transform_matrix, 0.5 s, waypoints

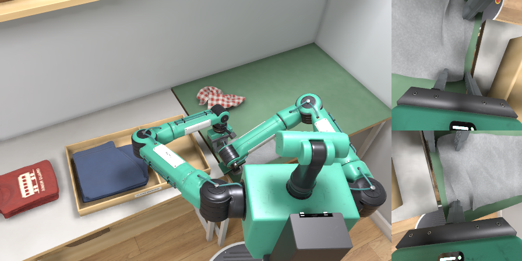R 409 120 798, 31 -22 -92, 39 -86 34, 0. L 532 174 796, -16 -8 -98, -40 91 -1, 42. Base. Camera -506 367 2166, 64 -4 -76, -4 -100 3
right matrix: 0.870 0.385 0.308 0.409 0.460 -0.859 -0.224 0.120 0.178 0.336 -0.925 0.798; gripper: 0.000
left matrix: -0.900 -0.404 -0.162 0.532 -0.396 0.915 -0.079 0.174 0.180 -0.007 -0.984 0.796; gripper: 0.042
base: 0.000 0.000 0.000

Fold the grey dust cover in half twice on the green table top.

right matrix: 0.878 0.399 0.264 0.408 0.444 -0.885 -0.140 0.121 0.178 0.240 -0.954 0.810; gripper: 0.027
left matrix: -0.900 -0.405 -0.162 0.532 -0.398 0.914 -0.077 0.174 0.180 -0.005 -0.984 0.795
